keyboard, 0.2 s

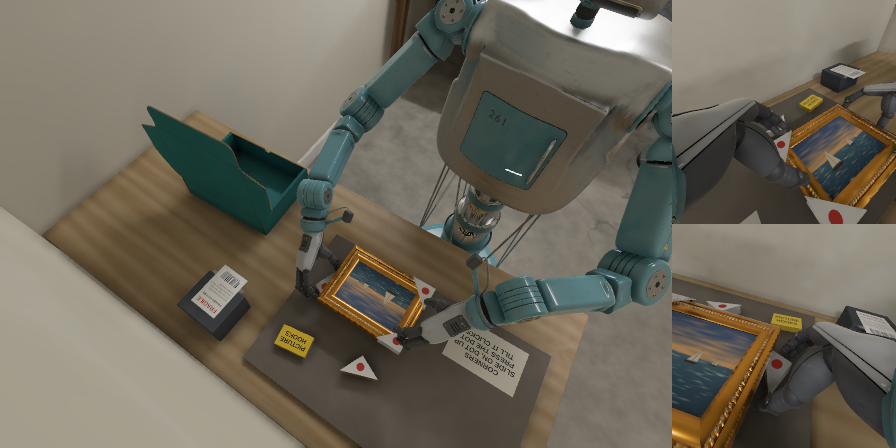R -38 880 376, 39 87 -31, -63 0 -77, 78, tips 15 0 124, 21 93 125, 4 94 125. L 157 778 249, -34 84 43, 74 -5 67, 76, tips 15 -1 125, 21 -92 125, 4 -93 125. Base. Camera 922, -1 85 52, 100 1 0

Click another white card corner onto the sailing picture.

R> f7 x1
